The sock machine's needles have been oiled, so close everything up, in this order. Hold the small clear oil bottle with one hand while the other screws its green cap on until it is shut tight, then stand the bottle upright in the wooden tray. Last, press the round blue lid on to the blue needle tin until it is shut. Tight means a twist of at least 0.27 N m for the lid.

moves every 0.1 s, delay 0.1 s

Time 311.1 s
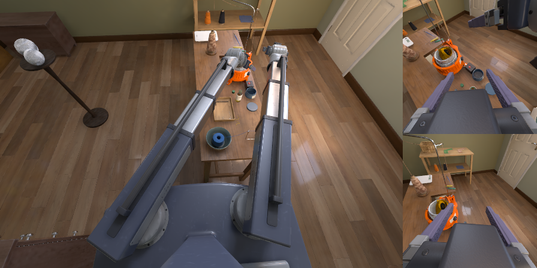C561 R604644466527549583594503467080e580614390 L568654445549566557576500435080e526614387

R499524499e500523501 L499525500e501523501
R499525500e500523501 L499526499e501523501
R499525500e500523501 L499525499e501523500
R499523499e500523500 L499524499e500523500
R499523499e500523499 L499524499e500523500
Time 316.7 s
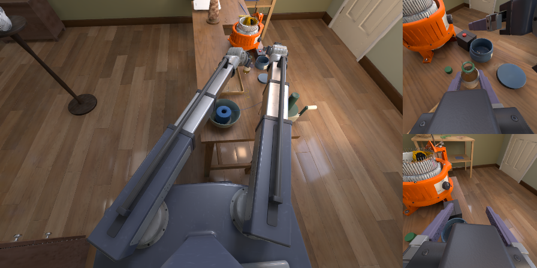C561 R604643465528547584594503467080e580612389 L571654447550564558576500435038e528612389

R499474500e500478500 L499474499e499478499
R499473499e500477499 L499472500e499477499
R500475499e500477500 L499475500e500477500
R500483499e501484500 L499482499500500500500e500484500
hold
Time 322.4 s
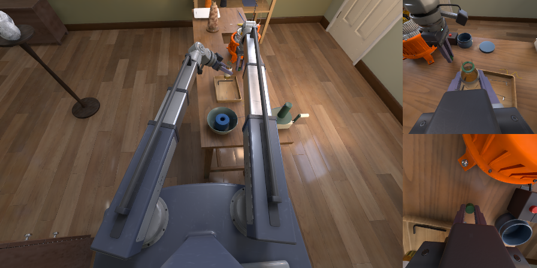C561 R563676464500600499599500515021e560613440 L542654434572564526534500406038e491613394

R500467499e499476500 L499468499e497476500
R500469499e499477499 L499471499e498477500
R500469499e499477499 L500472499e499477501
R500469499e499477499 L500473499e500477501
R500470499e499477499 L500474499e500477501
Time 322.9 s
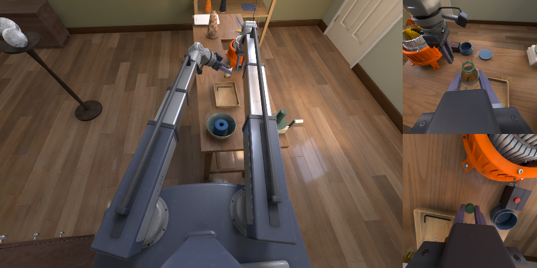C561 R563676464500600499599500515021e560614440 L542653434573563526534500406038e490614393

R499475499e499477499 L499479499e502477502
R499484499e499486499 L500487499e502486502
hold
hold
hold
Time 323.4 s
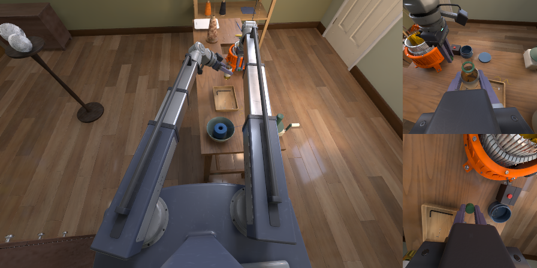C561 R563676464500600499599500515021e560613440 L542654434572564526534500406038e491613393

L499499499
hold
R500498497501495502500 L499502500500501502500
R499498493501487506500 L499506500500502504500
R499497489502479511500 L499510500499503507500
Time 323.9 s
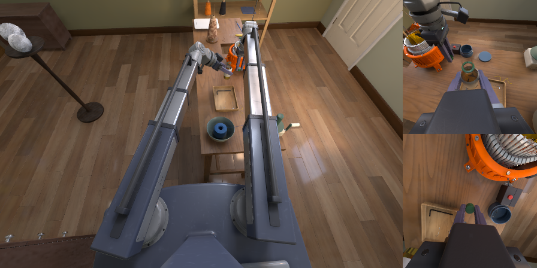C561 R563676463496600500597504523021e562613438 L542655435570566525533501405038e491613394

R499495486503473515500 L499513499499503509500
R499493485505470516500 L499514499499504511500
R498491484506469516500 L499514500499504511500
R498489484508469515500 L498513500499505511500
R498488485510470515500 L498513500499505511500
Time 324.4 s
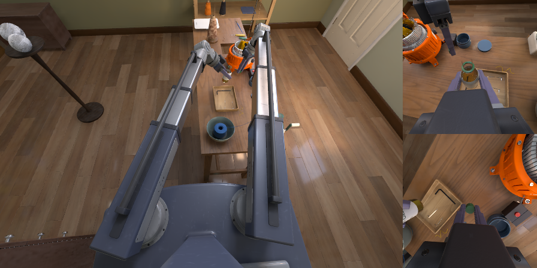C561 R562673456470595500569521570021e576613431 L541663435559578519525505403038e497613399

R498486484512470515500 L498512500498505511500
R498485484514471516500 L498512500498504511500
R498483484515471515500 L498511500498505510500
R498482485517472515500 L498509499498505510500
R498480485518473515500 L497508500498505510500
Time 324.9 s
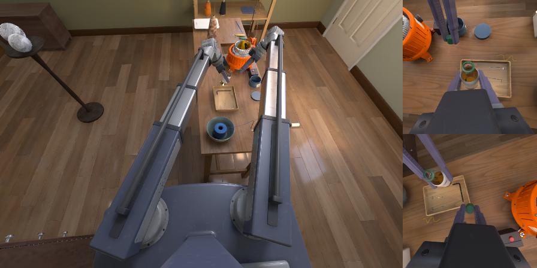C561 R561665448443582501513508599021e588613423 L540670435543590511515505401038e505613404

R498479484519474515500 L498508499498505510500
R498478485521476514500 L498507499498505510500
R497477485522476514500 L498506500498505510500
R497476485523477514500 L497505500497505510500
R496476485525478514500 L498505500497505510500
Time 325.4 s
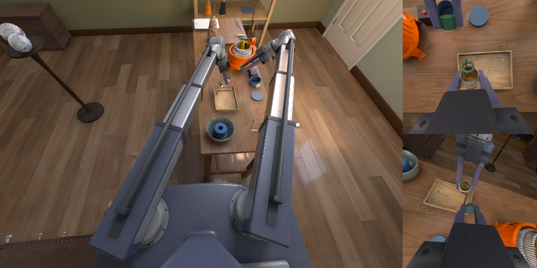C561 R560655441426567501476472593021e598613416 L539673436528596505506504400038e513613409

R496478485526479512500 L498504500497505509500
R494481486527480510500 L498502500497505509500
R488495490523482502500 L498501500498503506500
R481512495518486492500 L499500499499502503500
R479519499511491488500
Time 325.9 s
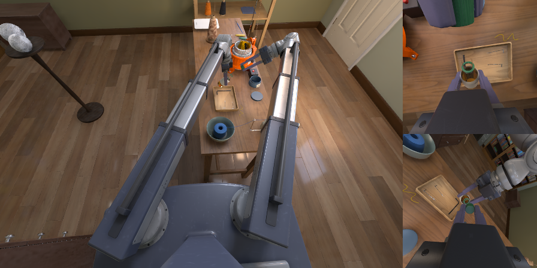C561 R554653436422563501450437559021e596613411 L539675436516599499498500400038e519613413

R482518499506496488500 L499499499500500500500
R490511500502499493500
R496504499
R499500499500500499500
R499499499
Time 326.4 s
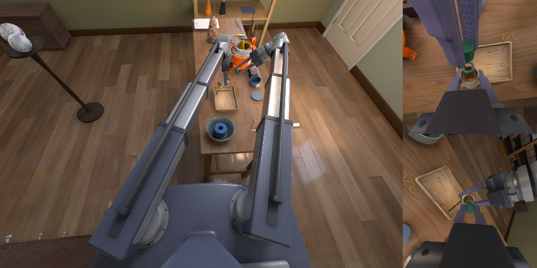C561 R550657436428570501443440556021e588613411 L539675436516599499499500400038e519613413

hold
hold
R499498499
R498498499 L499498499
hold
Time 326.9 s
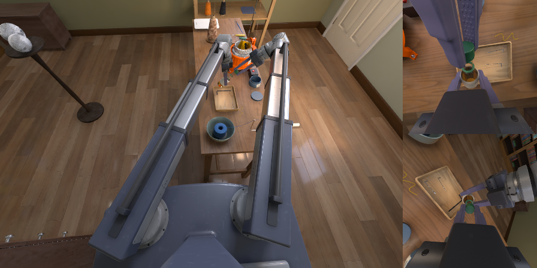C561 R550657436428570501443440556021e588613411 L539675436516599499499500400038e519613413

hold
hold
R499499499
R498501499500500498500
R497503499500499497500
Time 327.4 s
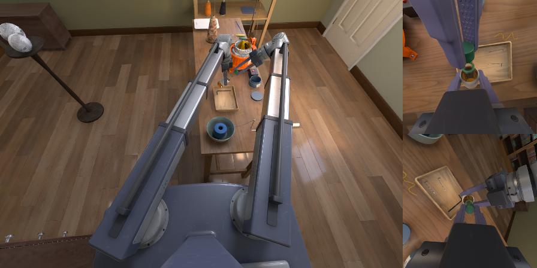C561 R550657436429570501443441556021e587613411 L539675436516599499499500400038e519613413

R496503499500499497500
R496502499500500497500
R496502499
R496502499500500497500
R496503499500500497500
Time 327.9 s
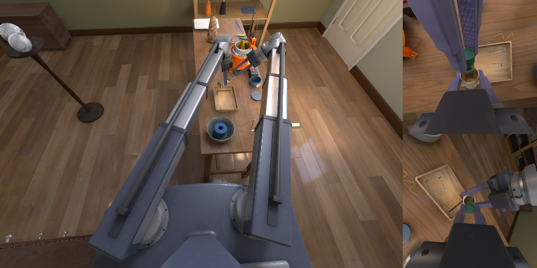C561 R548659436432573501439444556021e584613411 L539675436516599499499500400038e519613413

R496502499500500497500
R497502499500500498500
R497501499500500498500
R497501499500500498500
R498501499
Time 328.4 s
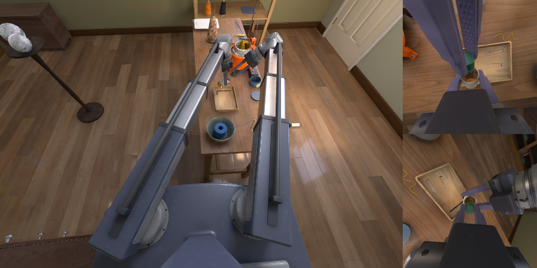C561 R547661436435576501437446556021e581613411 L538675436515599499499500400038e519613413

R500498499500500500500 L500498499
hold
hold
hold
hold
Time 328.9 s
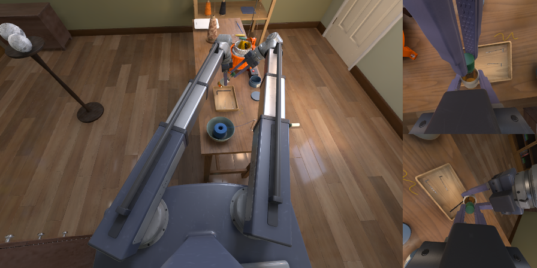C561 R547661436435576501437446556021e581613411 L539675436515599499499500400038e519613413

hold
R499499499490512500500
R499499499479525499500
R499499499470535499500
R499499499465540499500
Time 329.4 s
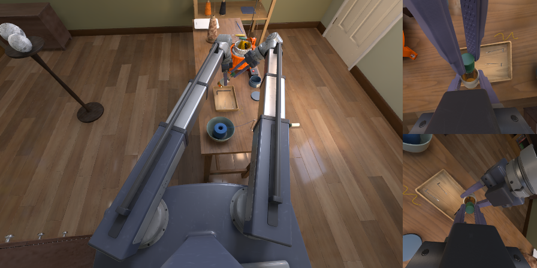C561 R547661436435576501459464583021e581613411 L539675436515599499499500400038e519613413

R499499499462544499500
R499499499462544499500
R499499499462545499500
R499499499463544499500
R499499499462545499500
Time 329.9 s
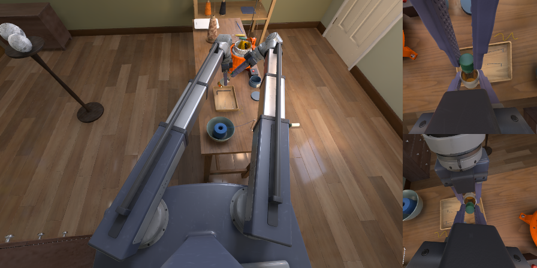C561 R547661435435576501541534585021e581613411 L539675436516599499499500400038e519613413

R499499499462544499500
R499499500462544499500
R499499500462545499500
R499499500463545499500
R499499499463545499500
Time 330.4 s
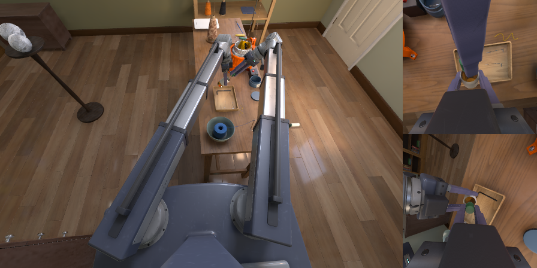C561 R546661436435576501576565496021e581613411 L539675436516599499499500400038e519613413

R499499499463544499500
R499499500462545499500
R500499500462545499500
R500499500462545499500
R500499500464543499500
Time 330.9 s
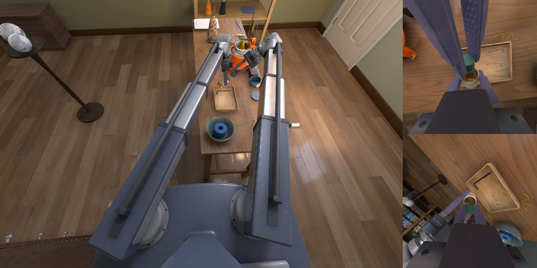C561 R546661436435576500535531412021e581613411 L539675436516599499499499400038e519613413

R499499500466541499500
R499499500469537499500
R500499500473532499500
R500499499478526499500
R500499499482522499500
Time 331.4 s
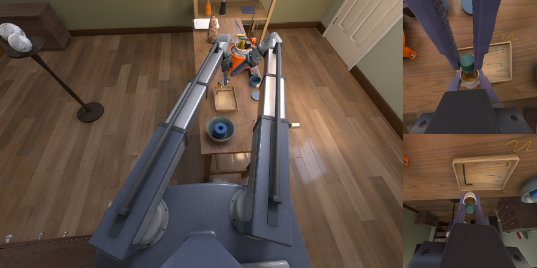C561 R546661436435576500483486402021e580613411 L539675436516599499499499400038e519613413

R500499499485519499500
R500499500486516499500
R500499500488514499500
R500499500490512499500
R500499499494508500500
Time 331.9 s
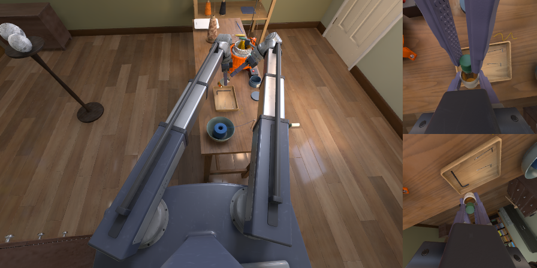C561 R546661436436576500458465416021e580613411 L539675436516599498498499400038e519613413

R499499499497504500500
hold
hold
R500499500499501500515
hold
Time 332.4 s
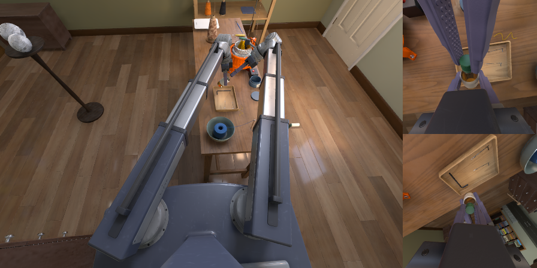C561 R546661436436577500456464418021e580613411 L539675436516599498498499400038e519613413

hold
hold
R499498499500501500500
hold
R501497499500500501540
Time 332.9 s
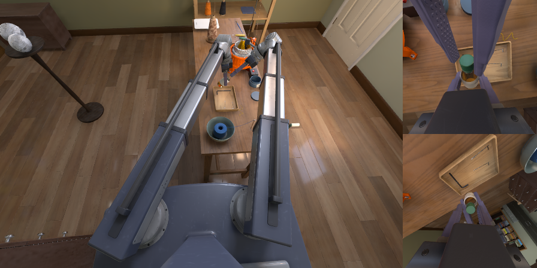C561 R546661436436576501456463418040e580613411 L539675436516599500499500400038e519613412

R508489499500500506540
R517481500501500511536
R523485499508496508500 L500497499502497498500
R524496498515493501500 L501496499504494495500
R521507496520490493500 L501495498505492493500
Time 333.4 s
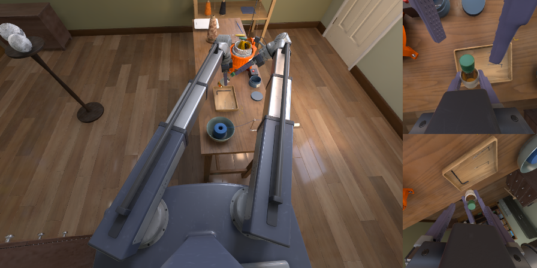C561 R555657436428570505463468413080e591613409 L539675436519598503503502400038e518613410

R519515496522488487500 L501494498506491492500
R517518496522487483500 L501494498506491492500
R516516497521487482500 L501492498506491492500
R516515497520487481500 L501492498505491492500
R516513497519486481500 L501491498505491492500
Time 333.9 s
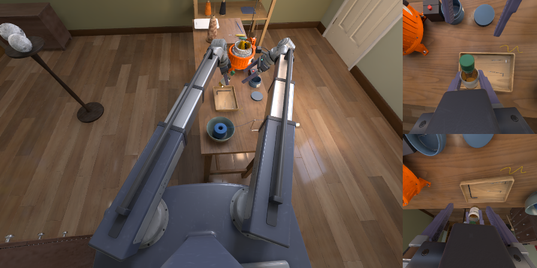C561 R565665434448583519482512402080e589613398 L540672435531594516520510402038e512613401

R516510497518486480500 L501491499505491492500
R517508497517485479500 L501490498504491492500
R516506497516485478500 L501490498504492492500
R516503497515485478500 L502489498504492491500
R516501496514485478500 L501489498504492491500
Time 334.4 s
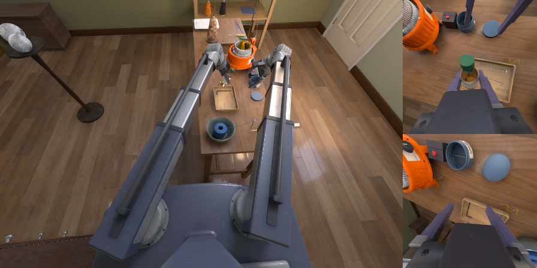C561 R573670433474590534519540410080e582613387 L541668434541587528536513408038e507613393

R517498497513485477500 L501489498503492491500
R516496497512486476500 L501488498503492491500
R516494497511486476500 L501488498503492491500
R515491497510486475500 L501487497503493491500
R516488497509486474500 L501487497503493491500
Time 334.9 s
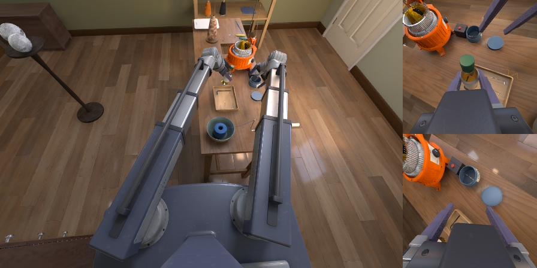C561 R583667431504586551562537431080e574613376 L542662433550577539552510415038e502613386

R516486497508486473500 L501486498503493490500
R515484497506487474500 L500485498502493490500
R514483497505488475500 L500486498502494491500
R513482497504490477500 L501487498502494492500
R511483497503492480500 L501488498502495493500
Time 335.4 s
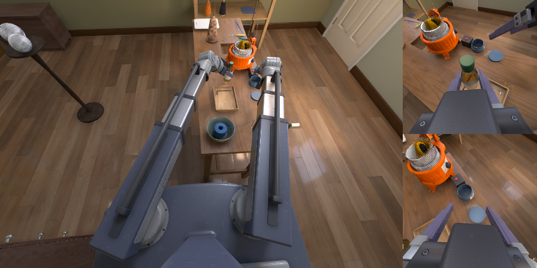C561 R590660430526575561585511449080e568613368 L542656433556568548562504421038e499613379

R508486498502494485500 L501490498501497494500
R504491499501497491500
hold
R500498499
hold
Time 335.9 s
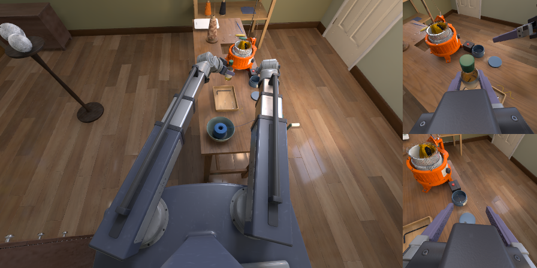C561 R592657430534570564589499454080e566613365 L543654432558564550564501423038e498613378

hold
hold
R499500500 L499500499
R499505500e500506500 L499505499e500506499
R499512499e500514499 L499512500e500514499
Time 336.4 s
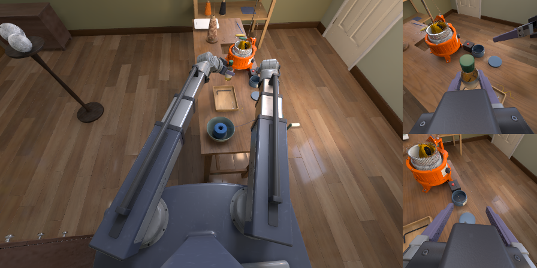C561 R592657430533570563589500454080e566613366 L543654432558565549564501423038e498613378

R500520499e501520500 L500519500e500520500
R500525500e502523501 L500525500e501523501
R500528500e502523503 L500528499e502523501
R499527499e501523502 L499527499e502523501
R499526499e501523501 L499526499e501523500
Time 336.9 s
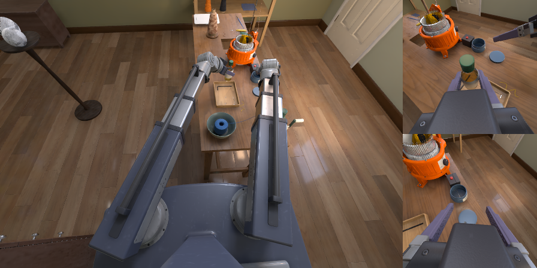C561 R592658429533571562589500454080e566613366 L543654432558566549564501423038e498613378

R499525500e501523501 L499525499e501523500
R500524500e501523500 L499524500e500523500
R500524500e500523500 L500524500e500523500
R500525499e501523500 L500525500e501523500
R499525499e500523500 L500524499e501523500
